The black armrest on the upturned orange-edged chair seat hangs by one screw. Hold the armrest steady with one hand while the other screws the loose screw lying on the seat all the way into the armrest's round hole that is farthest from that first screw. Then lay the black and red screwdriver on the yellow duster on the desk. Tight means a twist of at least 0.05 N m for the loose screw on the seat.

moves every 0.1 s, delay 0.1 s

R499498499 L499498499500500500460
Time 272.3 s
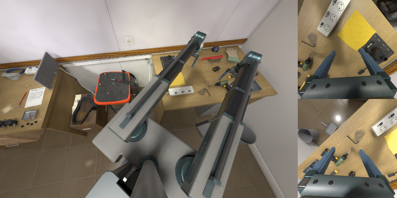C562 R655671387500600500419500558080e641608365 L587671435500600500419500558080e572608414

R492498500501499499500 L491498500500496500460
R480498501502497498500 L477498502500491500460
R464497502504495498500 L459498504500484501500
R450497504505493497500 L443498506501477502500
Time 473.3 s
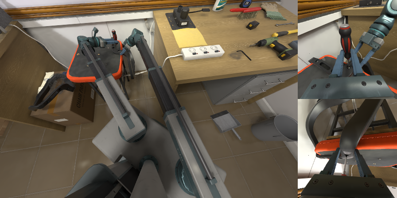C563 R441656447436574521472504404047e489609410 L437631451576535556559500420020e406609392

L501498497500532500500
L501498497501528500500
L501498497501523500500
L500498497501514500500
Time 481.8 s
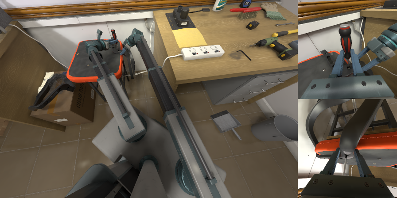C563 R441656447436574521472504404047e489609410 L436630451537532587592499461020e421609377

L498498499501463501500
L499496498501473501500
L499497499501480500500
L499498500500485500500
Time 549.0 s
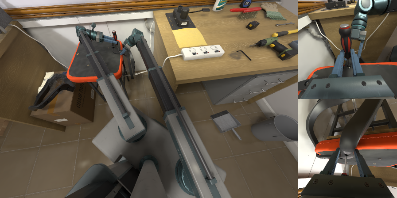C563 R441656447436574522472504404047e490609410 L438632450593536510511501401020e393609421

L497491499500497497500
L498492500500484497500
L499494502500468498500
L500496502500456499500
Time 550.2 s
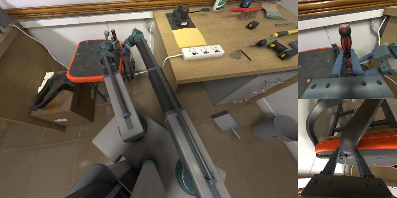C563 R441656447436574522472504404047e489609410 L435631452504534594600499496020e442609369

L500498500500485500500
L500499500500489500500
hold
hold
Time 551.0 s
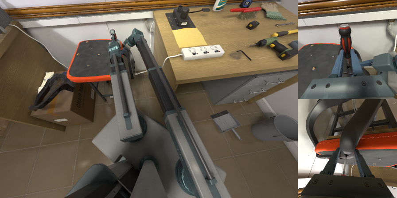C563 R441656447436574522472504404047e489609410 L435631452480534592598500521020e454609370

hold
L501500500499503500500
L501501500499505499500
L500501500499501499500
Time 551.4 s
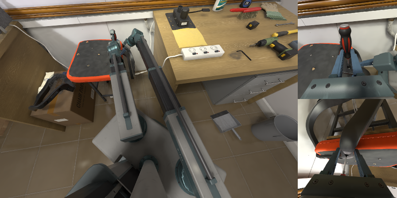C563 R441656447437574521472504404047e489609410 L435631452483535592598500519020e453609371

L500501500499497500500
L501502500499500500500
L501502500499504499500
L501502500499504499500
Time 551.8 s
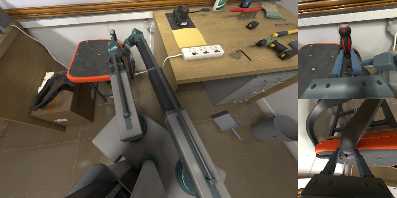C563 R441656448437574521472504404047e489609410 L435631453483535592598500518020e453609371

hold
hold
L501499499500501500500
L501496498502500500500
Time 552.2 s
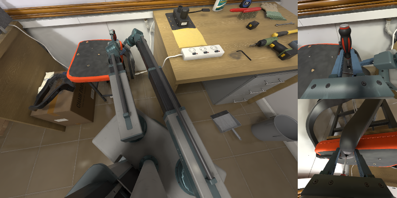C563 R441656448437574521472504404047e489609410 L435632452486535593599500515020e451609370

L500495498502498500500
L501496499501498500500
hold
L500499499500499500500
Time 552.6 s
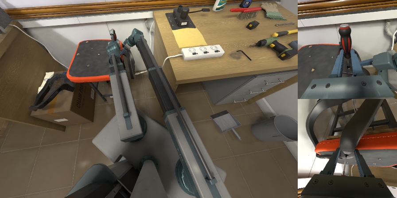C563 R441656447436574522472504404047e489609410 L435631452484534593598500517020e452609370

hold
L500500500499500500500
L500500500
L500500500499501500500
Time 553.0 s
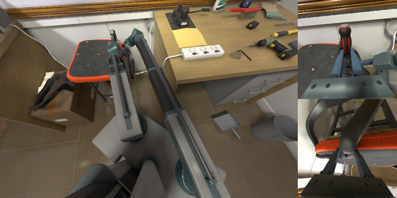C563 R441656447436574522472504404047e489609410 L435632452483535592598500518020e452609370

L500500500500503500500
L500499500500504500500
L500499499500500500500
L500499499500496500500
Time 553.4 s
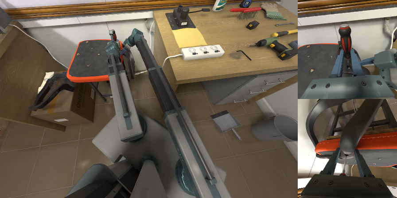C563 R441656447436574522472504404047e489609410 L435632452487536592599499514020e451609370

L501499500500499500500
L501499500500505500500
L501498500500505500500
hold
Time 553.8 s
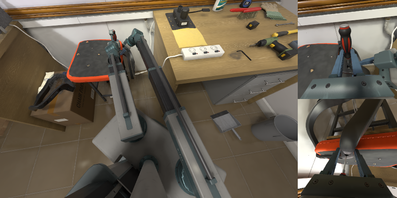C563 R441656447436574522472504404047e489609410 L435632453488536592599499513020e450609371

hold
L500500500500504500500
L501500500499508500500
L501501500499512500500
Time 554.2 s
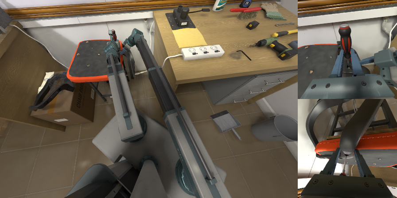C563 R441656447437574521472504404047e489609410 L435632453492536593600499509020e449609371

L502501500499515500500
L502501500499519500500
L503500499499522501500
L503500499500524501500
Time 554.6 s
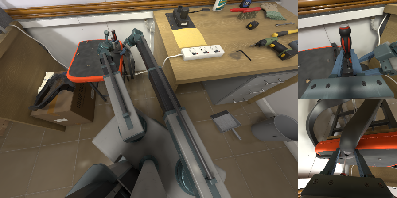C563 R441656448437574521472504404047e489609410 L435632453514536592599499485020e439609372

L503500499500525501500
L503500498500525501500
L503500498500525501500
L503500498500525501500
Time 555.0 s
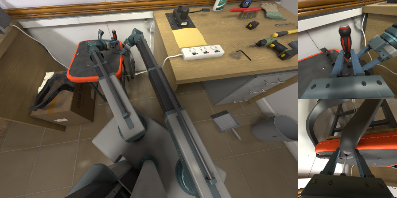C563 R441656447437574521472504404047e489609410 L437632452549536579585499447020e418609381

L503499498500525501500
L502499497500525501500
L502499497500525501500
L502499497500525501500
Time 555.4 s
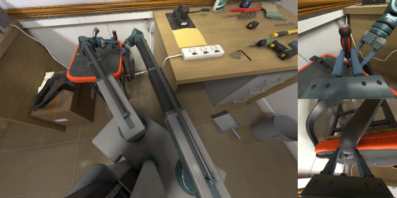C563 R441656447436574522472504404047e489609410 L437632451572536560564500423020e407609391

L502499497500525501500
L502499496500525501500
L501499496500525501500
L501499496500522500500
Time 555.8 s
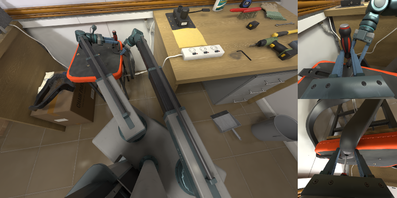C563 R441656447436574522472504404047e490609410 L438632450588536530532500405020e397609408

L501499497500518500500
L501499497500511501500
hold
hold
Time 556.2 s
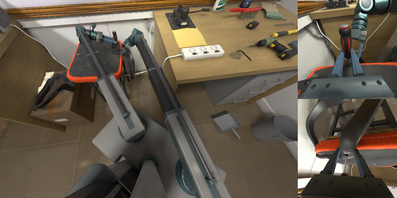C563 R441656447436574522472504404047e490609410 L438632450593536511511501401020e393609421

L499495499500500498500
L497492499500498497500
L498492500500484497500
L500494501500468498500
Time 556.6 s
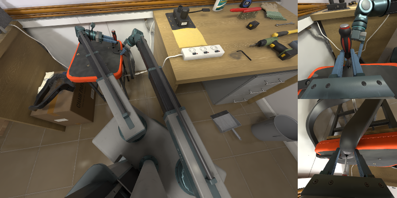C563 R441656447436574522472504404047e490609410 L437631450593534514515500401020e392609420

L501495502501456499500
L499497503501450500500
L498498502500449500500
L497498502500450500500
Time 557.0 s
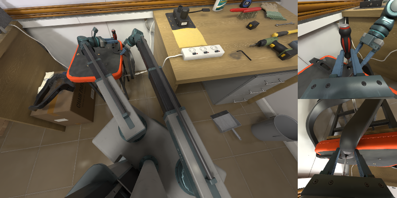C563 R441656447436574522472504404047e490609410 L437631451566533568572500431020e406609391

L497498501500452500500
L496498500500455500500
L497497499501464501500
L498497499501473501500
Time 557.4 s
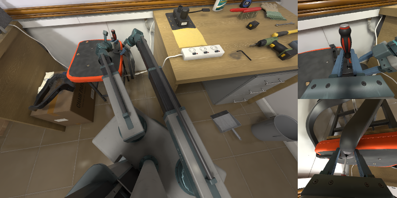C563 R441656447436574522472504404047e489609410 L436631452509534594600499491020e436609371

L499497500501480500500
L500498500500484500500
L500499500500489500500
L500498500500495500500
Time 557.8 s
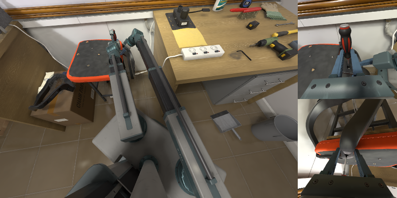C563 R441656447436574522472504404047e489609410 L435631452482534592598500519020e452609370

hold
hold
L500500499500502500500
L500500500499503500500
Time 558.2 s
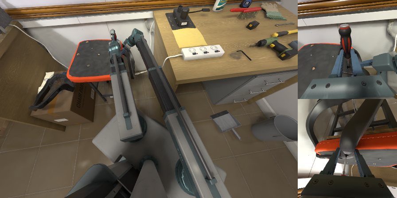C563 R441656447436574522472504404047e489609410 L435631452481534592598500521020e454609370

L500500500499503500500
L500500500
L500500500499503500500
L501499500500504500500
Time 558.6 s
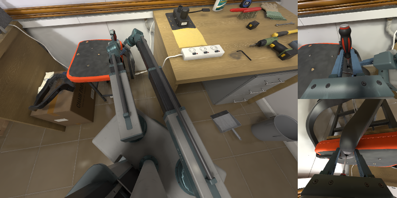C563 R441656447436574522472504404047e489609410 L435632452484536592599500517020e452609370

L500499499500500500500
L500499499500496500500
L500499500500500500500
L501499500500505500500
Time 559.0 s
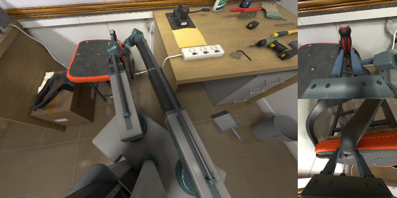C563 R441656447436574522472504404047e489609410 L435632452484536592598500517020e452609371

L501499500500505500500
hold
hold
hold
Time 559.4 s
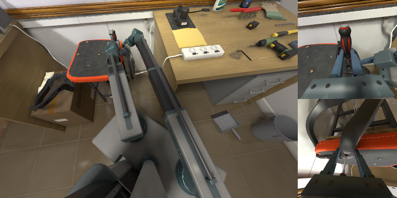C563 R441656447437574522472504404047e489609410 L435632453489536592599500512020e450609371

L500500500500504500500
L501500500499507500500
L501500500499511500500
L502500500499515500500
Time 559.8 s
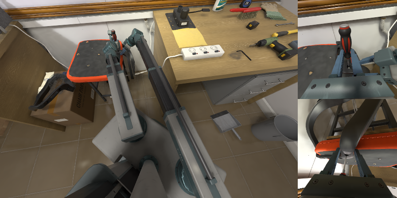C563 R441656447437574521472504404047e489609410 L435632453495536593600500506020e447609371

L502500500499519500500
L503500499500522501500
L503500499500525501500
L503500499500525501500
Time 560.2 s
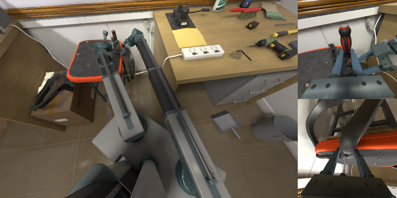C563 R441656447437574521472504404047e489609410 L436632452522536591597499477020e435609372

L503500499500525501500
L503499498500525501500
L503499498500525501500
L503499497500525501500
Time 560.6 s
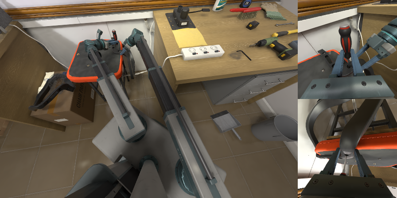C563 R441656447436574521472504404047e489609410 L437632452553536577583500444020e418609381

L502499497500525501500
L502499497500526500500
L502499497500526500500
L502499497500525501500
